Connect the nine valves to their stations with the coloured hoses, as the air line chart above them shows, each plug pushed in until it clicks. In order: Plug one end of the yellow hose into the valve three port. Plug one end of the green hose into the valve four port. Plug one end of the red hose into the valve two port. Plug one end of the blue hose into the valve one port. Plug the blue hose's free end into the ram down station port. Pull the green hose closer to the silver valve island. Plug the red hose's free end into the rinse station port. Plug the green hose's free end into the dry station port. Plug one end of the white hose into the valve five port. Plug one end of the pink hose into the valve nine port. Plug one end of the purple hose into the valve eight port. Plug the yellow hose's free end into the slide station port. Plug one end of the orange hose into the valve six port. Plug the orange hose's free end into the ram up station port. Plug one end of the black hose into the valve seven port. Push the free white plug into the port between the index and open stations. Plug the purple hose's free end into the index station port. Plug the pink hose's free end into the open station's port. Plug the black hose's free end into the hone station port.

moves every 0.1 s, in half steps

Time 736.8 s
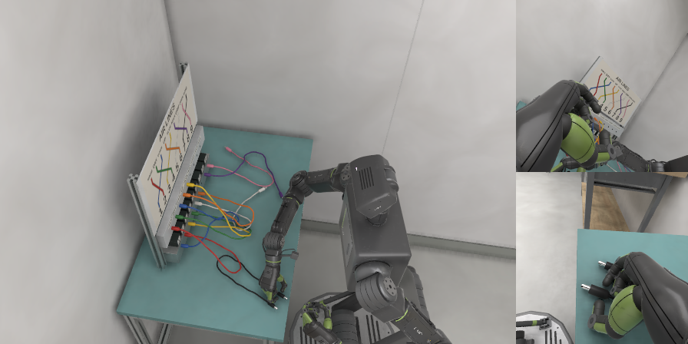C550 R512940457535590475443499418013t518527605i517566607m506543574r490540566l478539559e538894559 L538875421492490599587549512017t517475606i517431608m506456575r490460566l479461559e634894391

hold
Rt499503502i500496501
R500506502t499504501
R502504502i500495500
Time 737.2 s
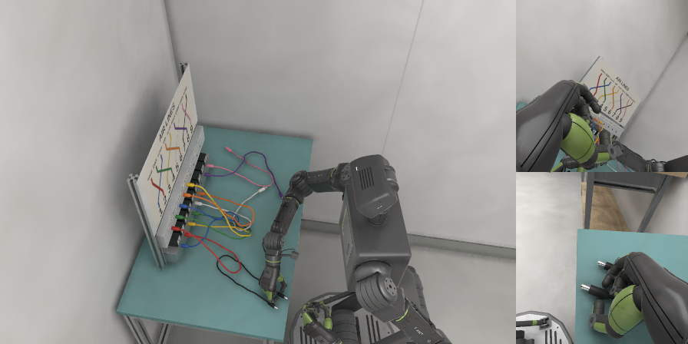C550 R512940457535590475443500418011t518528606i518564608m506543574r490540566l478539559e538894559 L538875421492490599587549512017t517475606i517431608m506456575r490460566l479461559e634894391

Rt499504500i500495500
R500502502i500495500
Rt499502500i500495500
Rt499497500i500495500
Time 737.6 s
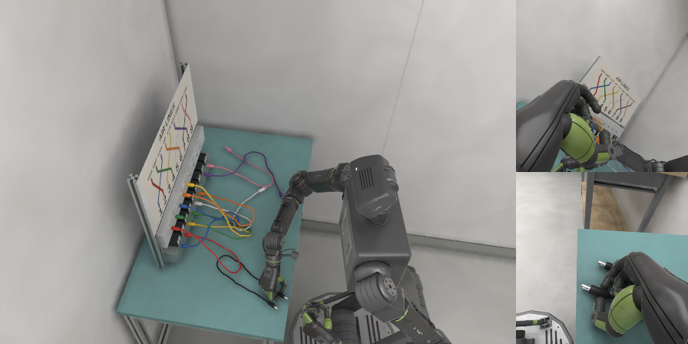C550 R512940457535590475443500418005t518531606i518560608m506543574r490540566l478539559e538894560 L538875421492490599587549512017t517475606i517431608m506456575r490460566l479461559e634894391

Rt501508496i502492495m500500498r500500499l501500499
Rt502518491i504484489m500500497r500500497l501500497
Rt503526485i505480484m500500497
Rt503524486i505479485m500500497r500500497l501500497
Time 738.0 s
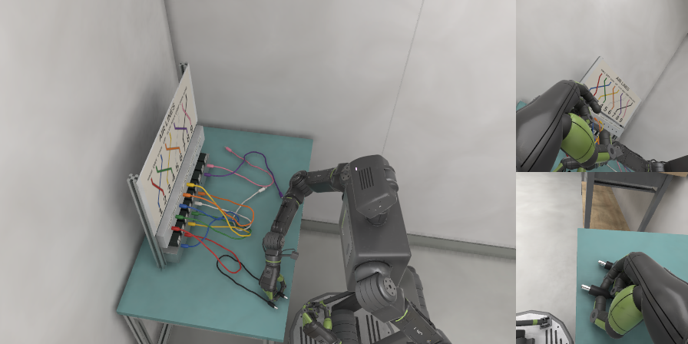C550 R512940458535590475443500418002t518533605i519557606m506543572r490540564l479539557e538894560 L538875421492490599587549512017t517475606i517431608m506456575r490460566l479461559e634894391

Rt502519490i504482489m500500497r500500497l501501497
R500498500t501516492i503484491m500500497
R500494500t502519490i504482489m500500497r500500497l500500498
R500486500t502518489m500500497r500501497l500500498
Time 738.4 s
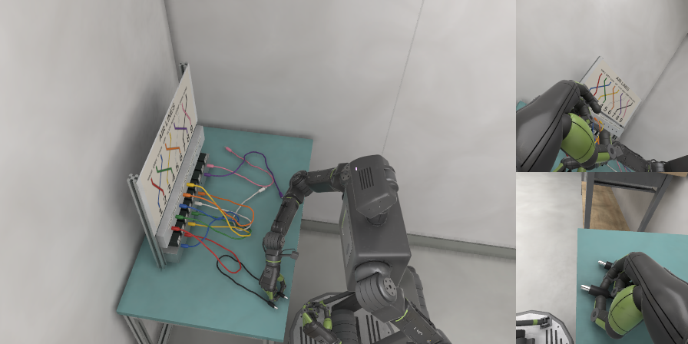C550 R512940458535590475443500418001t518534606i519557607m506543568r490540560l479540554e538894560 L538875421492490599587549512017t517475606i517431608m506456575r490460566l479461559e634894391

R500472500t502514492i503486491m500500497l500500498
R500462500t501511494i502489494m500500497r500501497l500501498
R500456502m500500497
R500452502m500501498r500501498l500501499e484482506
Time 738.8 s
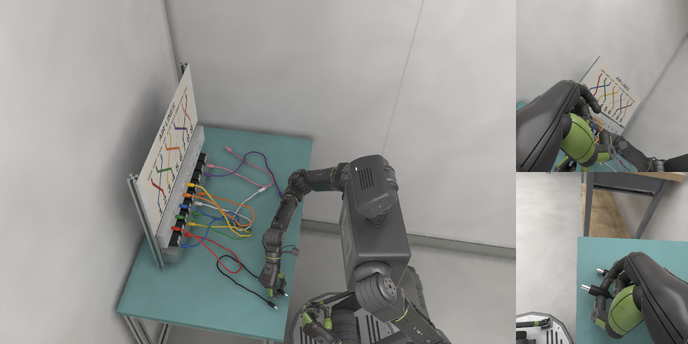C550 R512934457535590475443500418002t518534606i518557608m506544565r490541557l479540552e536892561 L538875421492490599587549512017t517475606i517431608m506456575r490460566l479461559e634894391

R500456500e484482506
R502466500
R500480500m500501499r499502499l500501499
hold
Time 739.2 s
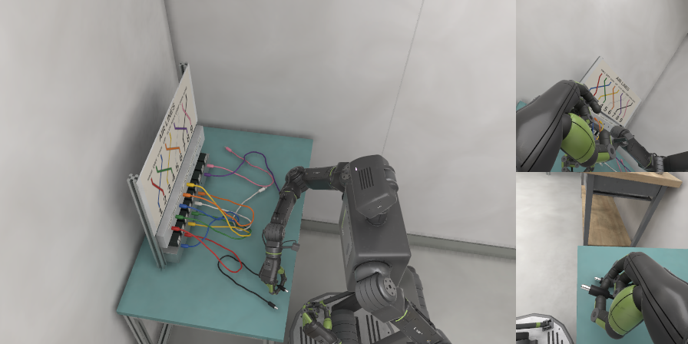C550 R512925457535590475443500418002t518534606i518557608m506545563r490542556l478541551e534889561 L538875421492490599587549512017t517475606i517431608m506456575r490460566l479461559e634894391

hold
hold
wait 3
R500488510500504494500
R498476520500506488500
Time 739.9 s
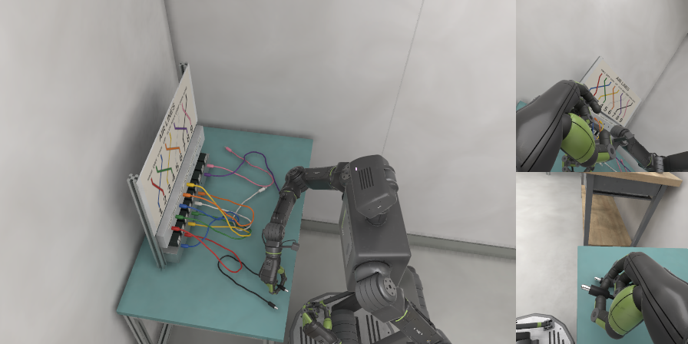C550 R512924458536590475442501419002t518534606i518557608m506545562r490543555l478542550e534889562 L538875421492490599587549512017t517475606i517431608m506456575r490460566l479461559e634894391

R494468530500508482500
R494460536500508478500
R492450544502510474500
R490442552502510472500
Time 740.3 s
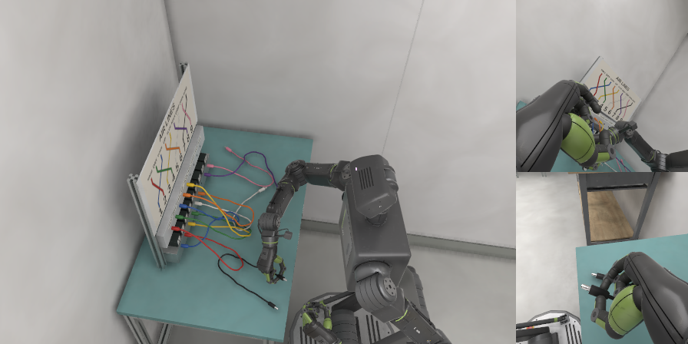C550 R511916466548583472437511423002t518534606i518557608m506545562r490543555l478542550e534884567 L538875421492490599587549512017t517475606i517431608m506456575r490460566l479461559e634894391

R490434564502510472500t502514492i503486491
R489432576502510470500t502516490i504483489
R485434588502510474500t502519489i504481487
R483440598504508478500t503521487i505479485
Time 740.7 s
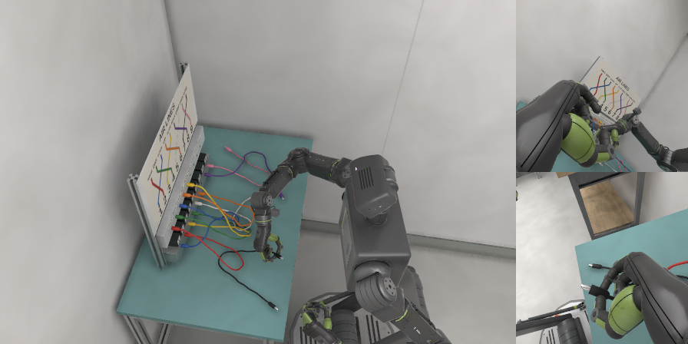C550 R509901482562572468434525429002t518534606i518557608m506545562r490543555l478542550e537875577 L538875421492490599587549512017t517475606i517431608m506456575r490460566l479461559e634894391

R483446604508506484500t503523485i505478483
R481452608510504490500t503524484i505477482
R479460610512502494500
R479464612514502498500
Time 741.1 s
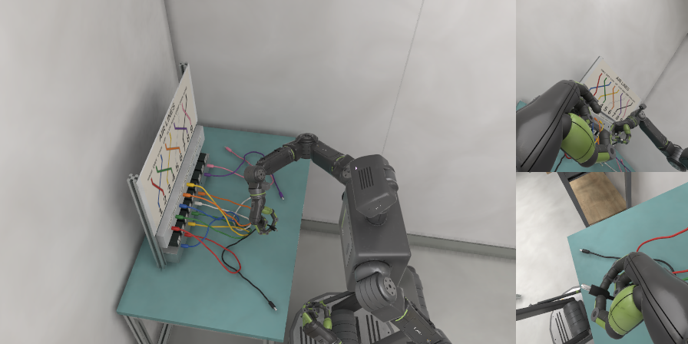C550 R505891505567568470434535434002t518534606i519557608m506545562r490543555l478542550e543865587 L538875422492490599587549512017t517475606i517431608m506456575r490460566l479461559e634894391

R477468614518504502500
R477472612520508502500
R475476612522514502500
R473482612524518500500
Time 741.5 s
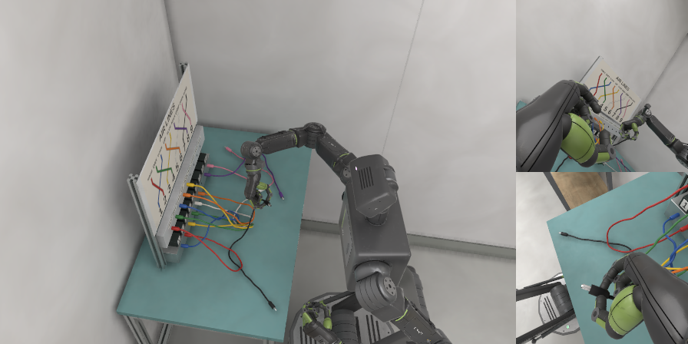C550 R500885531564573475429543444002t518535606i519557608m506545562r490543555l478542550e550856593 L538875422492490599587549512017t517475606i517431608m506456575r490460566l479461559e634894391

R469492608528526498500t504522485i505478483e518470514
R469500604528534494500e516472512
R471508598528542492500t504524484i505477482
R471514592528548492500
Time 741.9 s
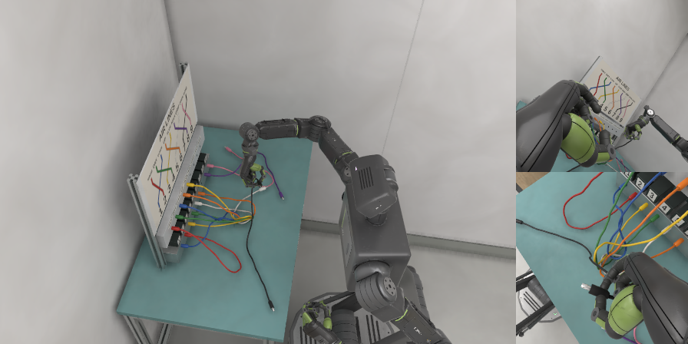C550 R494884552561575475422553468002t518535606i519557607m506545562r490543555l478542550e554851595 L538875422492490599587549512017t517475606i517431608m506456575r490460566l479461559e634894391

R473518584526552492500
R475522578524554492500
R475526570524556492500
R472530560524558492500
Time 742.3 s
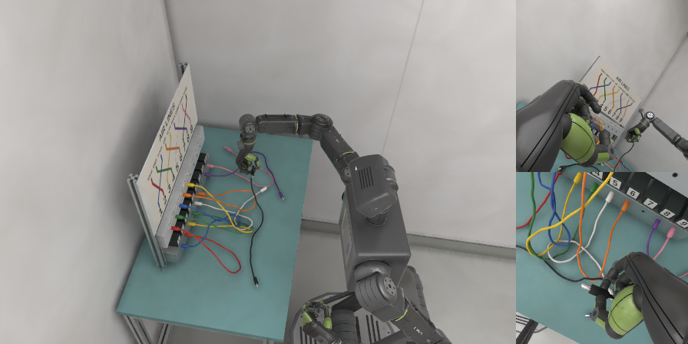C550 R488890572553577464423561516002t518535606i519557608m506545562r490543555l478542550e555850596 L538875422492490599587549512017t517475606i517431608m506456575r490460566l479461559e634894391

R468534550522560496500
R464538540520560498500
R460542528520558500500
R458544518522558504500
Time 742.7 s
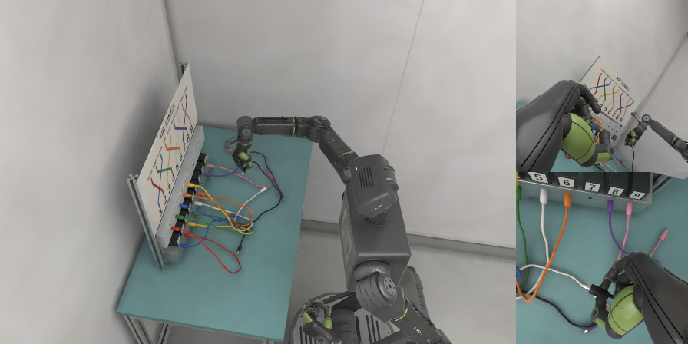C550 R480898582537582456441558557002t518535606i519557608m506545562r490543555l478542550e553852595 L538875422492490599587549512017t517475606i517431608m506456575r490460566l479461559e634894391

R456548510522556508500
R454550506522554510500
R450552502524552514500
R450552500524550516500
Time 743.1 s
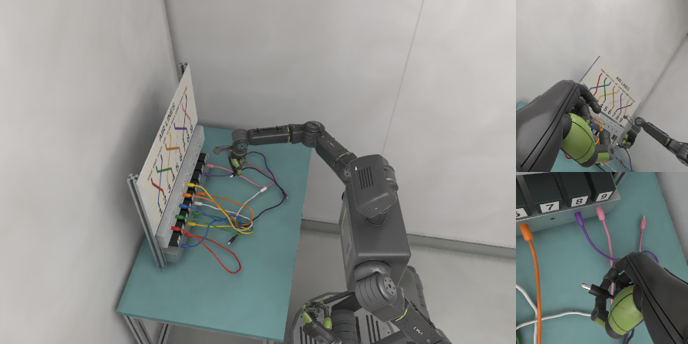C550 R469910584513591460467542584002t518535606i519557607m506545562r490543555l478542550e548856592 L538875422492490599587549512017t517475606i517431608m506456575r490460566l479461559e634894391

R450550498526548518500
R450548498528546522500e464526472
R452544496528544526500e466526470
R454536494526540528500e468528468
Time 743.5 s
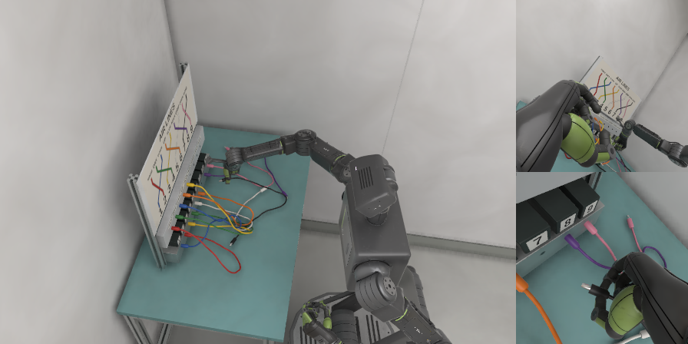C550 R457921585487597479493521598002t518535606i519557607m506545562r490543555l478542550e540862586 L538875422492490599587549512017t517475606i517431608m506456575r490460566l479461559e634894391

R458532492524534528500
R460526494522528528500
R466518496518522526500
R472514496514518522500t503520487i505479485
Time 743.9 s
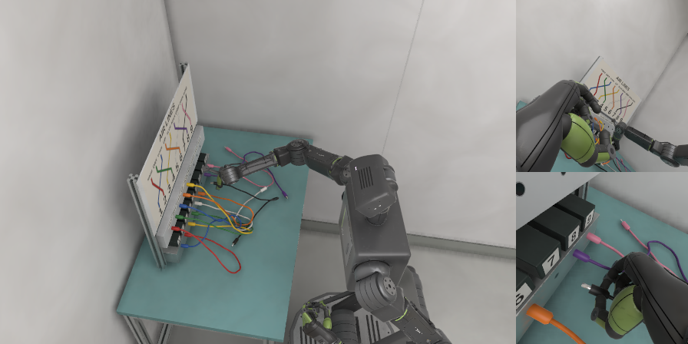C550 R447927585465594499512505599002t518535606i519557607m506545562r490543555l478542550e534868579 L538875422492490599587549512017t517475606i517431608m506456575r490460566l479461559e634894391

R480512498512514518500t502516491i504483489m500501498r500501499l500501499
R484510496510508514500t502512494i503486492
R492504498506504508500t501510495i503488493m500500499
Rm500499501l500499501
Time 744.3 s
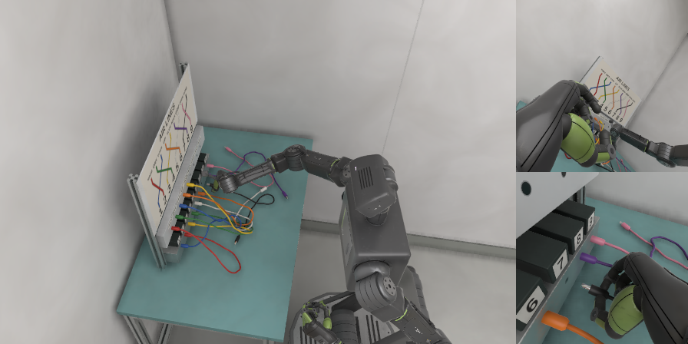C550 R443929585456589508518500598003t519534606i518557608m506546561r490544555l478543549e532871575 L538875422492490599587549512017t517475606i517431608m506456575r490460566l479461559e634894391

hold
hold
R500498498t501511494m500500501r500499501
hold
R494496500498500498500
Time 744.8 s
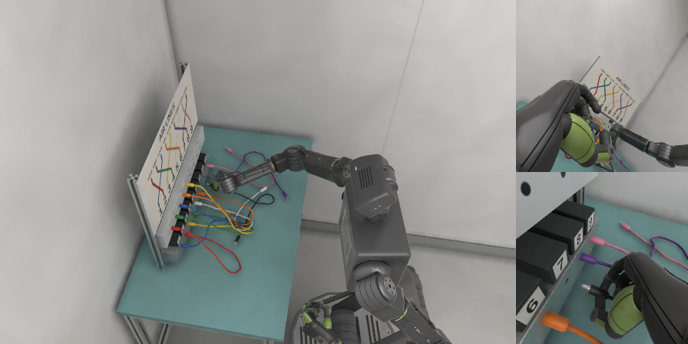C550 R443929585456589509519500598002t519534606i518557608m506545562r490543556l477542551e532872575 L538875422492490599587549512017t517475606i517431608m506456575r490460566l479461559e634894391

R490496500498500494500
R486496500500500492500
R484498502500500490500
R486498502498500492500
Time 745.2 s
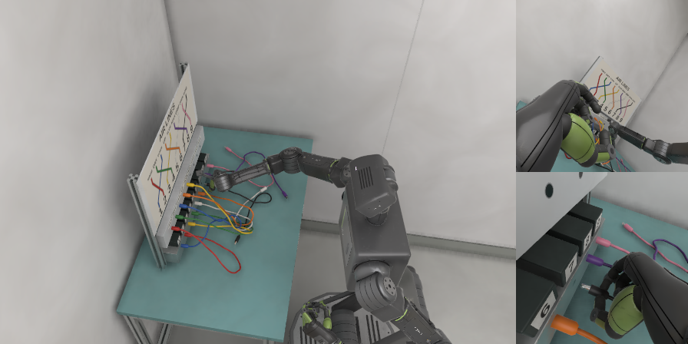C550 R440929585462592508519500598002t519534606i518557608m506545562r490543556l477542551e528871571 L538875422492490599587549512017t517475606i517431608m506456575r490460566l479461559e634894391

R490496500498500494500
R496496500
hold
hold
hold
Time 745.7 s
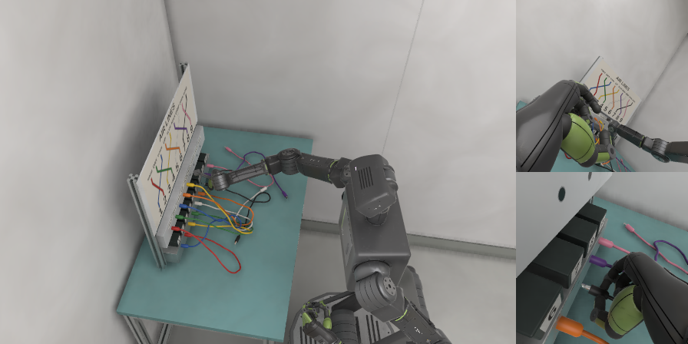C550 R439929585463593507519500598002t519534606i518557608m506545562r490543556l477542551e526870569 L538875422492490599587549512017t517475606i517431608m506456575r490460566l479461559e634894391

hold
R498498498
R496496500
R494496500
R492498500
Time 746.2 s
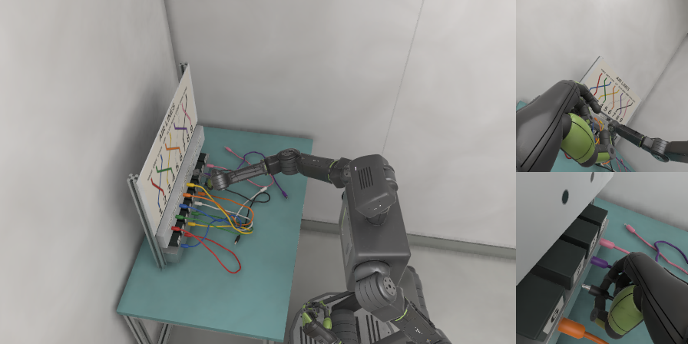C550 R438929586463593507519500598002t519534606i518557608m506545562r490543556l477542551e525870569 L538875422492490599587549512017t517475606i517431608m506456575r490460566l479461559e634894391

R492498500
R494496500
hold
R498498500t501512494i503487492l501500500
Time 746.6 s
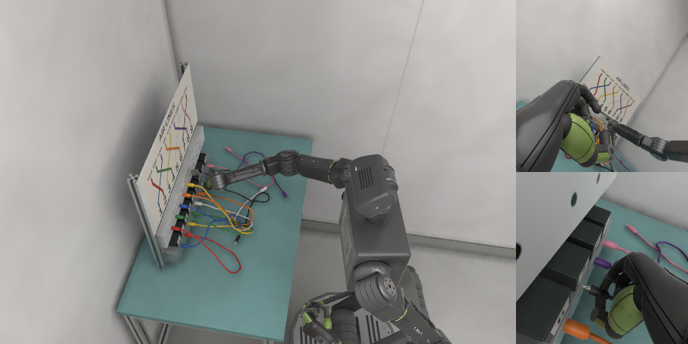C550 R436929586464593507519500598002t519534606i518557608m506545562r490543556l477542551e524870567 L538875422492490599587549512017t517475606i517431608m506456575r490460566l479461559e634894391

Rt501515492i503485490
Rt502518490i504482488
Rt503521487i505479485
R496498500500498500500t503523484i505478482
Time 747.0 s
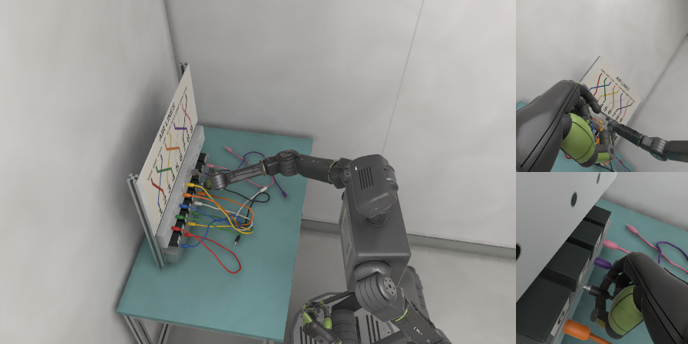C550 R436929586463593507519500598002t518534606i519557608m506545562r490543556l478542551e524870567 L538875422492490599587549512017t517475606i517431608m506456575r490460566l479461559e634894391

R492498500t503524483i505477481
R488496500492498502500t503524484
R484496500484498504500i506477481
R484496498480498504500
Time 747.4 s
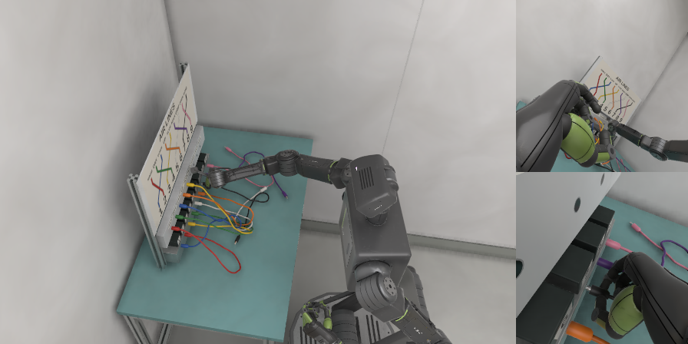C550 R435929586463593501518506598002t517535606i519557608m506545562r490543556l478542551e524870567 L538875422492490599587549512017t517475606i517431608m506456575r490460566l479461559e634894391

R484494494482498504500
R482494492494500502500
R482492490510500500500
R480494490524498498500
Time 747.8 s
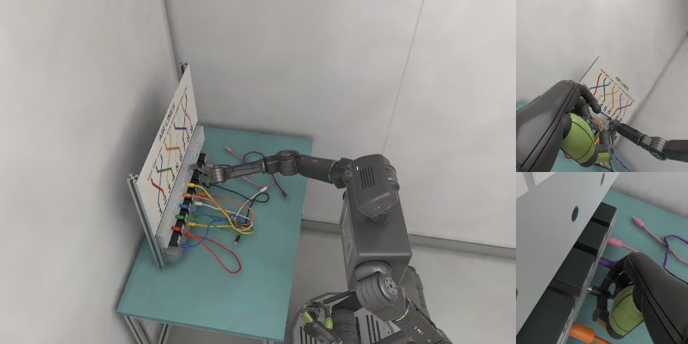C550 R435929586462592497519511598001t516535606i518558608m506545562r490543556l478542551e523870566 L538875422492490599586549511017t517475606i517431608m506456575r490460566l479461559e634894391

R480498492532498496500
R480500494536498494500i506476482
R480502496536498494500
R478500494530498496500
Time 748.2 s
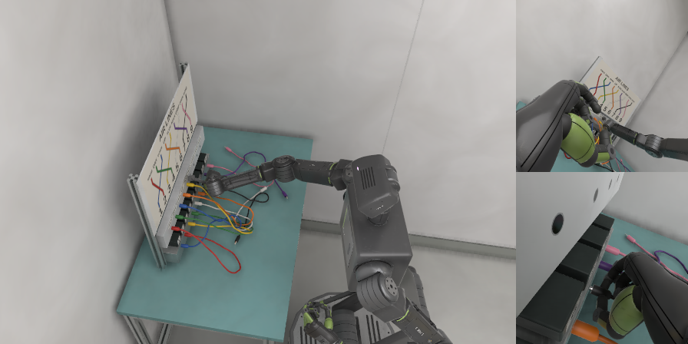C550 R434929587466592522519484597001t516535605i518558608m506545562r490543556l478542551e519871559 L539875421492490599586549512017t517475606i517431608m506456575r490460566l479461559e634894391

R478496490520496498500
R476494488500496500500
R476492486482496504500e494484506
R478494488470498506500e500482518
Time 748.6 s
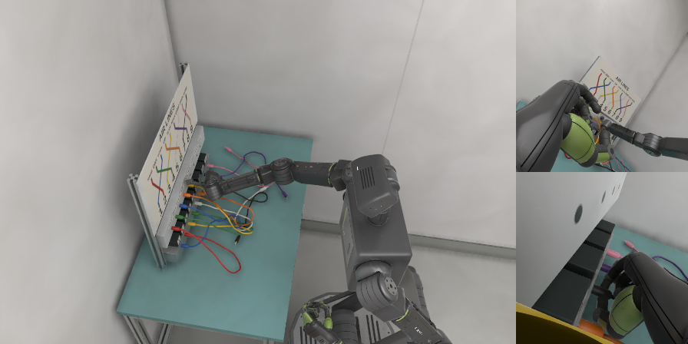C550 R433928586467591526518479596001t516536605i518558608m506545562r490543556l478542551e517870558 L538875422492490599587549512017t517475606i517431608m506456575r490460566l479461559e634894391

R480498490464496506500
R480500492462496508500
R478500492464496508500
R476498490474496504500
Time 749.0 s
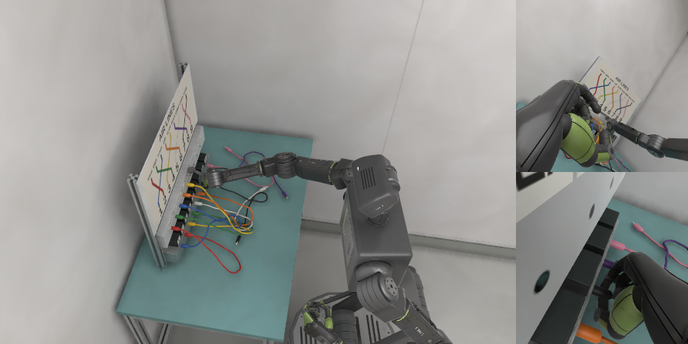C550 R433929586462592500519507598001t515536605i518558608m506545562r490543556l478542551e520869564 L539875422492490599586549512017t517475606i517431608m506456575r490460566l479461559e634894391

R476496486
R474494484504496502500
R476494484514496500500
R484496488516496500500
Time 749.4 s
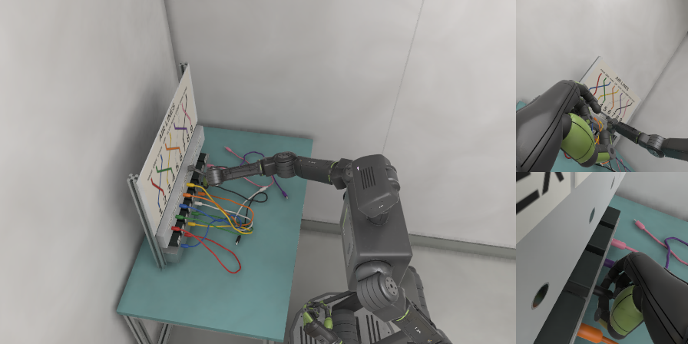C550 R432928586463593501520507598001t514536604i518559608m506545562r490543556l478542551e520869563 L538875422492490599587549512017t517475606i517431608m506456575r490460566l479461559e634894391

R492498492514496502500
R500498498510496506500
R504500500504496506500
R504500500502498506500
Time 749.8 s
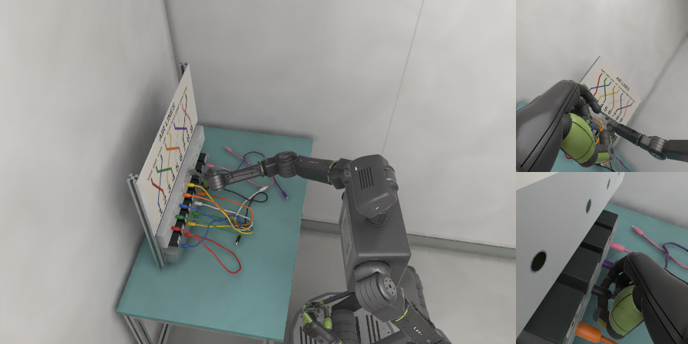C550 R433929586460591507517500598001t516536605i518558608m506545562r490543556l478542551e522870566 L538875421492490599587549512017t517475606i517431608m506456575r490460566l479461559e634894391

R504500500
hold
Rt503519488i505478485
Rt503515491i504482488m500501498r500501498l500501499
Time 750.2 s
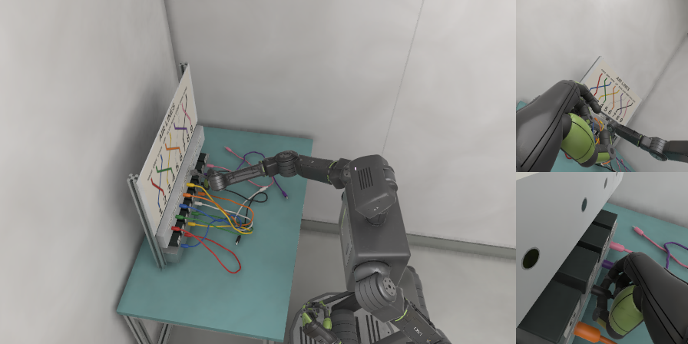C550 R433929586458591507517500598001t517536605i518558608m506545562r490543556l478542551e523870567 L538875421492490599587549512017t517475606i517431608m506456575r490460566l479461559e634894391

Rt502511494i503486492
Rt501509496i502488494m500500499r500501499
Rt500504498i501496498m500499501r500500501l500499501
Rt500499500i500501500r500499501
Rt500497500i500503500r500499501
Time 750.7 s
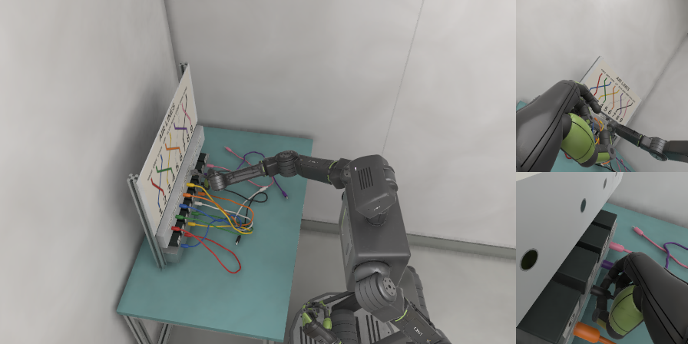C550 R433929586458591507517500598003t516534606i518559609m506545561r490544555l477542550e523870567 L538875421492490599587549512017t517475606i517431608m506456575r490460566l479461559e634894391

Rt500495500i499504499m500500501
Rt500489500i499511499m500499505r500499502l501499504
Rt500489500i499509499m500499506r500498506l501499503
R500496498t500495501i499505500m500500506r500498505l501498506
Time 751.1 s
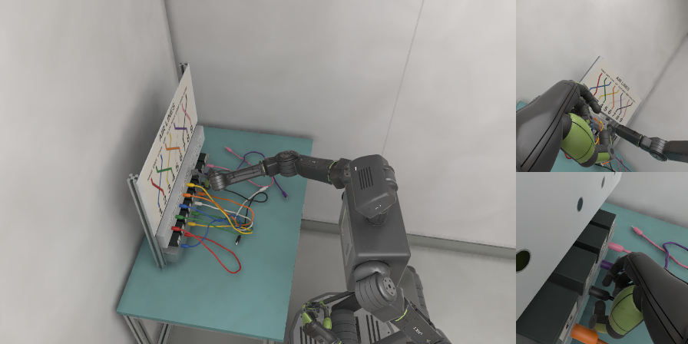C550 R433929587458591508518500598015t517526605i517567607m506544566r490542558l478541553e524871567 L538875422492490599587549512017t517475606i517431608m506456575r490460566l479461559e634894391

Rt500497501m500500506r500498504l500500503
Ri499502501m500500506r500498503l500500503
Rt501496501i500502500m500499505r500499503
Ri500502500l501500502
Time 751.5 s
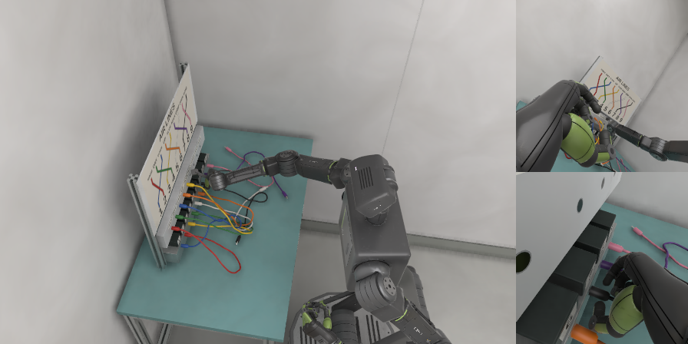C550 R433929587458591508518500598015t517526606i517568608m506544573r490539563l478540557e524870567 L538875422492490599587549512017t517475606i517431608m506456575r490460566l479461559e634894391

R500496496498500500500r500500502
R502492496492504500500i500503501r500500502
R504484496486508498500i499503501l500499501
R508478496478512498500t500496501r500501501
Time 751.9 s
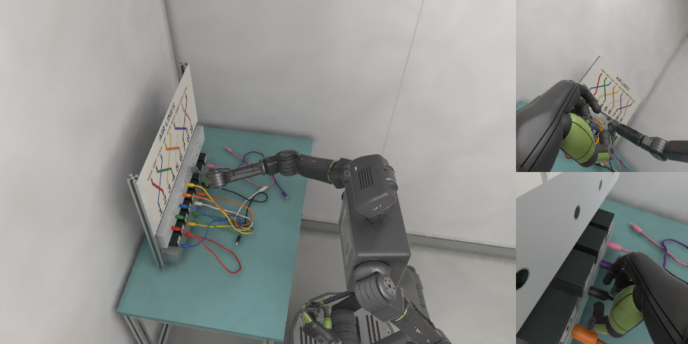C550 R434927586459591504520505598018t518524606i517570608m506543574r490539565l479540559e524870567 L538875422492490599587549512017t517475606i517431608m506456575r490460566l479461559e634894391

R512472498472514498500t500498501i500499500
R518468500464514496500t499502500
R524466500458514494500
R532464498450512494500e522478532
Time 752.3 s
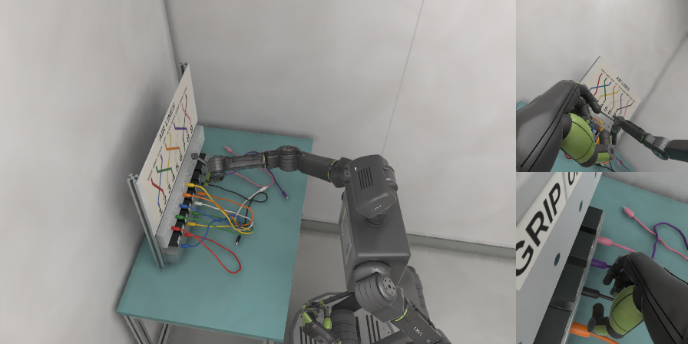C550 R437922585461591484531529590018t517523607i517570608m506543574r490540566l478539559e525867571 L538875422492490599587549512017t517475606i517431608m506456575r490460566l479461559e634894391

R540464498444508496500e530480540
R546462498440502498500
R550460498440494500500
R556458496444484504500
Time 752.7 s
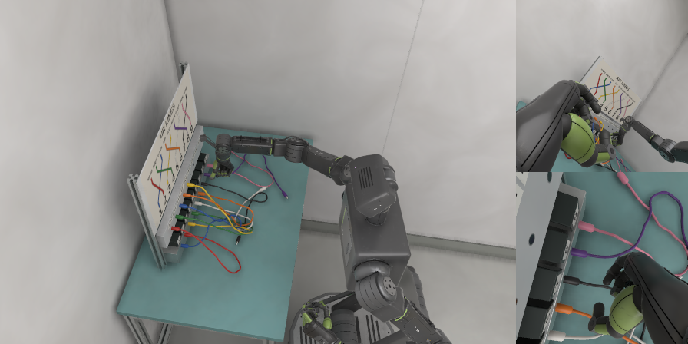C550 R445915583461579453535560572017t517524607i517570608m506543574r490540566l478539559e533864580 L538875422492490599587549512017t517475606i517431608m506456575r490460566l479461559e634893391

R562458492448472510500
R564464488462460516500
R566472481476450518500
R564486474488444520500
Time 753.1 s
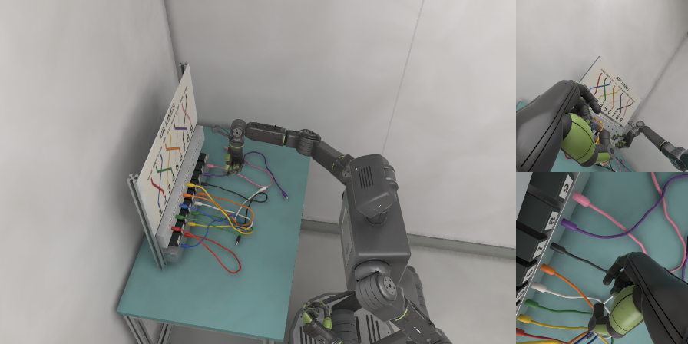C550 R460906580473554420510584553017t517524607i517569608m506543574r490540566l478539559e546864588 L538875422492490599587549512017t517475606i517431608m506456575r490460566l479461559e634894391

R558498468500440520500
R548508468510440520500
R540514468514440520500
R534520468520442520500
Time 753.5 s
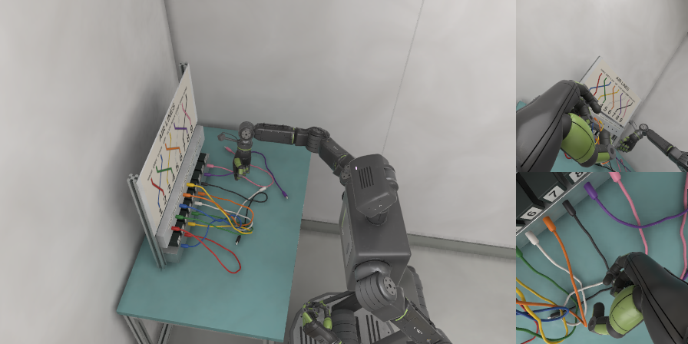C550 R472907573503556417473580553017t517524607i517569608m506543574r490540566l478539559e554864592 L538875422492490599587549512017t517475606i517431608m506456575r490460566l479461559e634894391

R530524472524444520500e518494510
R528528474526444518500e520490510
R524532480528446518500e514496506
R518534482530448518500
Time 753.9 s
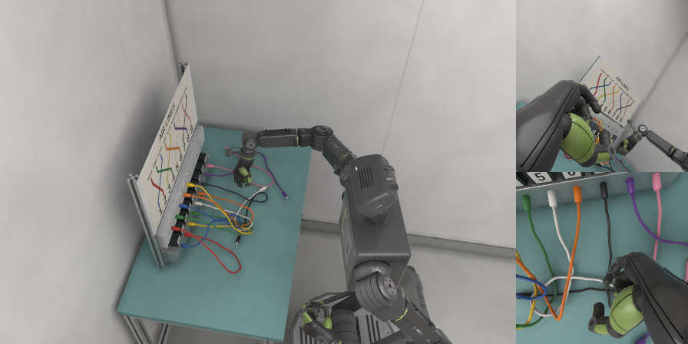C550 R479914568525572436441564549017t517524607i517569608m506543574r490540566l478539559e558863594 L538875422492490599587549512017t517475606i517431608m506456575r490460566l479461559e634894391

R512534486530450518500
R506532490528456516500
R504528494524462514500
R504524494520468514500
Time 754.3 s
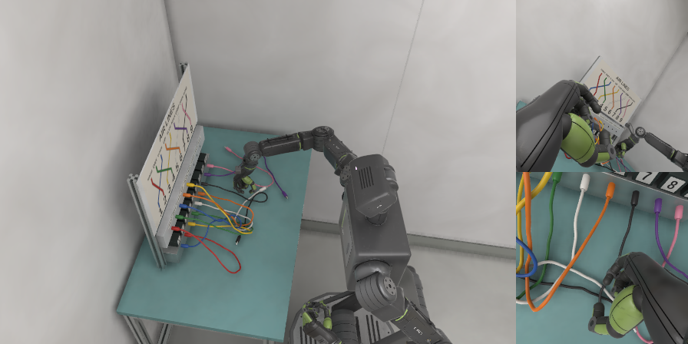C550 R481922568534587463419547536017t517524607i517569608m506543574r490540566l478539559e559864594 L538875422492490599587549512017t517475606i517431608m506456575r490460566l479461559e634894391

R504520494518472512500
R504514494514478508500
R502510496510484506500
hold
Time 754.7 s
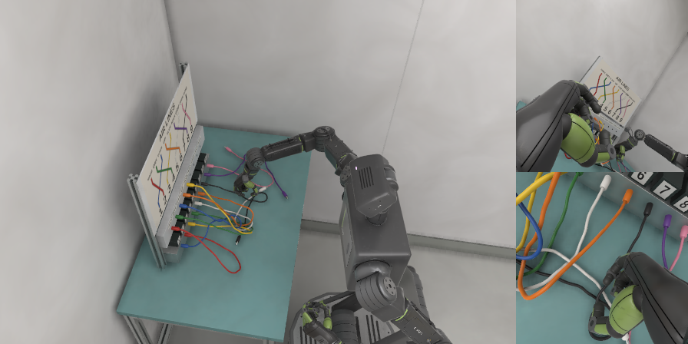C550 R482925568533592477412539527017t517524607i517569608m506543574r490540566l478539559e561864594 L538875422492490599587549512017t517475606i517431608m506456575r490460566l479461559e634894391

R500500498502498500500
hold
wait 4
R498498496
hold
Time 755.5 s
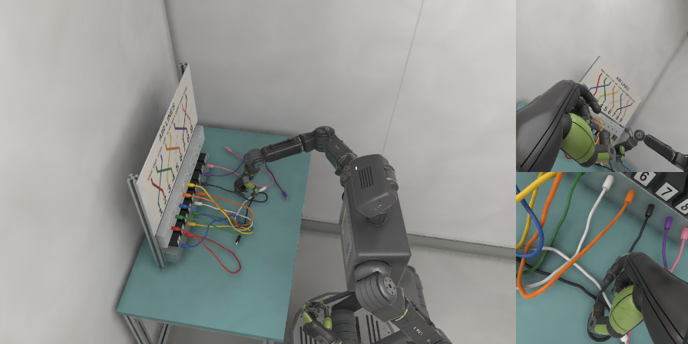C550 R482926567533592479411538525017t517524607i517569608m506543574r490540566l478539559e561865594 L538875422492490599587549512017t517475606i517431608m506456575r490460566l479461559e634894391

R500498498
hold
hold
R504504498504504512500t500501499i500497499
R506508498508510526500t501508497i502491496m500500498r500500498l501500499
